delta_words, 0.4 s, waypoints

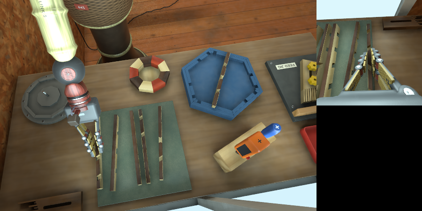R -226 657 137, 10 79 -60, -99 0 -17, 11. Camera 702, -2 91 41, 100 2 0

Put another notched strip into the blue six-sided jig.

R right 5 up 39 away 4 tipaway 0 close 11
